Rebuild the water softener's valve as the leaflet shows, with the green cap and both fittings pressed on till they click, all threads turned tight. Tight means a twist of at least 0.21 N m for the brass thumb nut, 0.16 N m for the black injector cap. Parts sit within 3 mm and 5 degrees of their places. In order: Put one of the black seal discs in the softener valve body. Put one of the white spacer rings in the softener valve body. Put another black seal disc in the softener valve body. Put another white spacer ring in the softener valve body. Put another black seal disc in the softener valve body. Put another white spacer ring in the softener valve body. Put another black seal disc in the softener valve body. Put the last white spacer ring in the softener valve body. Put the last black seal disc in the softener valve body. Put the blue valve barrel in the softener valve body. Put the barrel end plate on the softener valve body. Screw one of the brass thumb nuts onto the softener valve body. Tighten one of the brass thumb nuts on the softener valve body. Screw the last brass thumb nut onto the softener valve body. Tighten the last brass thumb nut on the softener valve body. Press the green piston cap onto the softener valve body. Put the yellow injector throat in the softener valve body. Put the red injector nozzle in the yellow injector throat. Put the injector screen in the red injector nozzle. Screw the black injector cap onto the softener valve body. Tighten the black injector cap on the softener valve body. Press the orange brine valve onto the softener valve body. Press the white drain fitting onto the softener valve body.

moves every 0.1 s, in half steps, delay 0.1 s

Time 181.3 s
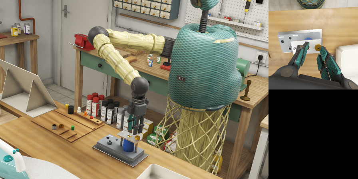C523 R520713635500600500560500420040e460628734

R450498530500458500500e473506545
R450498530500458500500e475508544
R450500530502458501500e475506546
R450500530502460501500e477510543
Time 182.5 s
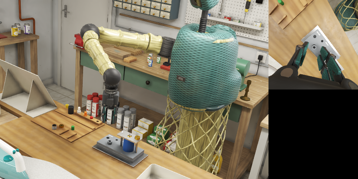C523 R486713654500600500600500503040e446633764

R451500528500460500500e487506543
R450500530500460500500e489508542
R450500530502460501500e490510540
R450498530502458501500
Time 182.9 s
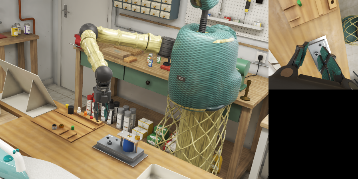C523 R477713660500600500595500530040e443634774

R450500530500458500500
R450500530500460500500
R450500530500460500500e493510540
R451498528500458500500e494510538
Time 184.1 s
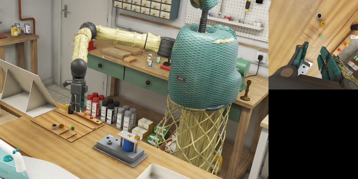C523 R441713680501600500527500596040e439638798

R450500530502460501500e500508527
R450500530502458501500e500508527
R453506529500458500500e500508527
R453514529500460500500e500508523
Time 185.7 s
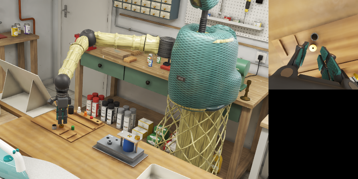C523 R418742693500600500464500593040e438652808

hold
hold
R501498498
hold
R501498498
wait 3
R501520498
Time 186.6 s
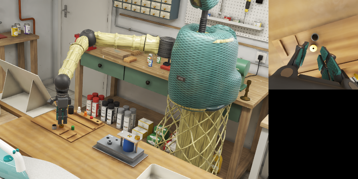C523 R418742693500600500464500593040e438652808

R501540498
R500542500
R500528500e501518496
R502514501
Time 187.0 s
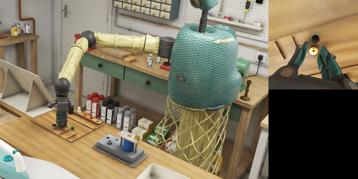C523 R418749693500600500464500593040e438654806

hold
R503500500
R503500500500500500480
hold
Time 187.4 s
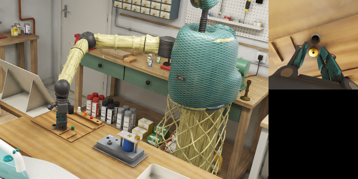C523 R418751693500600500464500593040e438656806

hold
hold
R501496498
R501482498500500500495
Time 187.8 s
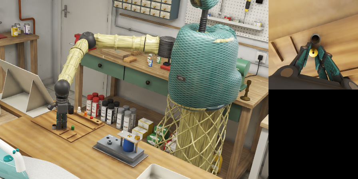C523 R418751693500600500464500593024e438656806

R500468500
R502462501
R501466498
R501482498
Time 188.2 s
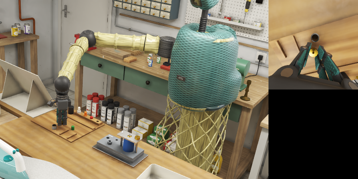C523 R418744693500600499464501593024e438653807

hold
hold
hold
R501474498e500496503
R501450498e501486508
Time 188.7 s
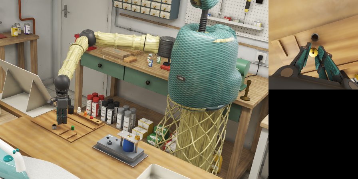C523 R418743693500600500464500593024e438652807

R503426500e502474511
R507408498e501468508
R521406488502502501500e502466501
R537414478502506501500e502468491
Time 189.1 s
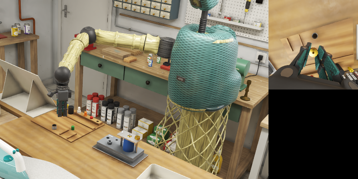C523 R419728693500600499464501593024e438647810

R559434465501510498500e501474476
R577452455501512498500e501476466
R587472451500512500500e501480456
R591486449500512500500e501490453
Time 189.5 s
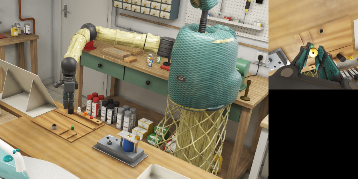C523 R431714686500600500470500595024e439641805

R593496450501512498500e501492448
R590500450501512498500e503490442
R591500449498514499500e505494441
R591498449498514499500e507492438
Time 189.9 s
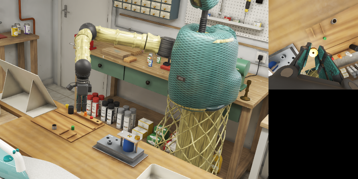C523 R450712675500600500479499598024e439639794

R591498449500512500500e508494436
R591498449500512500500e511494433
R591500449500514500500e513494430
R590500450498514499500e516494429
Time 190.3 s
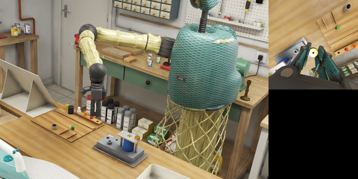C523 R471712664499600500489500599024e441637779

R591502449498512499500e517496430
R590502450498512499500e522498424
R585504454500512500500e522496431
R574506458500510500500e523496437
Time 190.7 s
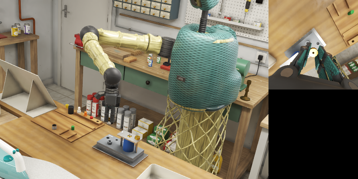C523 R490712653500600500499500600024e445636763

R564510465500510500500e520500447
R549514472498508499500e517510455
R532518481498504499500
R516520492
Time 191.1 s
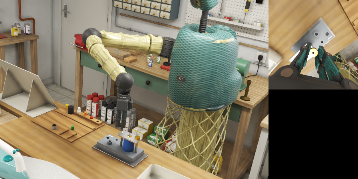C523 R505715645500600500507500600024e450636750

R506514499
hold
hold
hold
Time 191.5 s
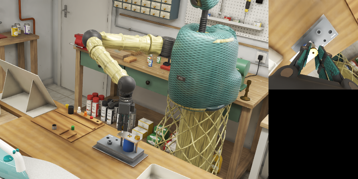C523 R507718644500600500507500600024e451638749

R501502498
R501506498
R500512500
R502514501
hold
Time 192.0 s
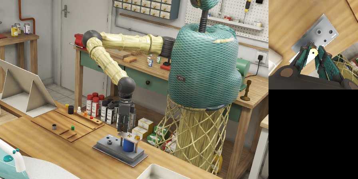C523 R506719644500600500507500600024e451638748

R501504498
hold
hold
R501506498
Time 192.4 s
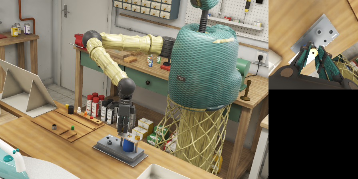C523 R507720644500600500507500600024e451639748

R501512498
hold
hold
R501504498500544500490e499506502
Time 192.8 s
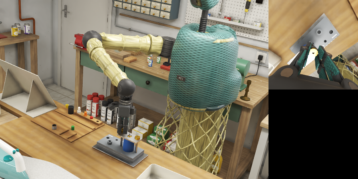C523 R506722644500600500507500600024e451639748

R501504498499586502500e500502500
R501504498497600500500
R501504498498602499500e502496497
R501504498500604500500e501498498
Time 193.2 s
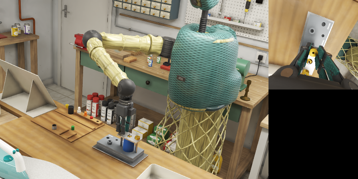C523 R506722644500600500562500578023e451638748

R501504498500604500500e501496498
R501504498499604502500e502494497
R503504500499602502500
R501502498500602500500e502492497
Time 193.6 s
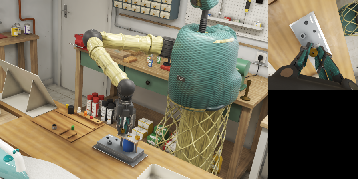C523 R506722644500600500599500513023e451637747

R503502500500604500500
R503502500499604502500e502494497
R503502500499602502500
R501502498500602500500e503490500
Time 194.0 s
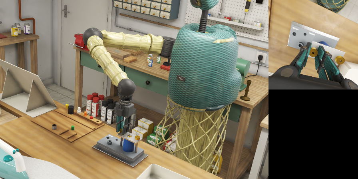C523 R506722644500600500580500440023e452634747

R501502498500602500500e504494495
R503502500500602500500
R503502500500604500500e503486500
R503502500500602500500e503490500
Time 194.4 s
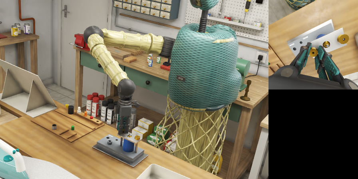C523 R506722644500600500524500403023e453631747

R503502500500600500500e504494495
R503502500500602500500
R502502497499596502500e504486498
R502502497499560502500
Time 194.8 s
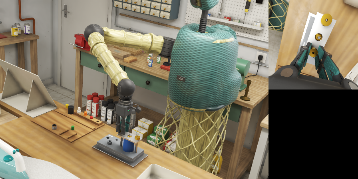C523 R506722644500600500442500419023e453629746

hold
hold
hold
R501502498500500500514
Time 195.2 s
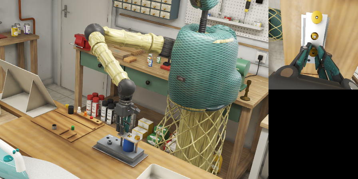C523 R506722644500600500429500430023e454628746

hold
hold
hold
R502498501498492499500
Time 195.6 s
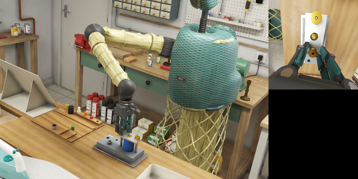C523 R507722644500600500428500430037e454628745

R502498501498482499500
R500498500500460500500e497510500
R500498500500428500500
R500500500500406500500e496514502
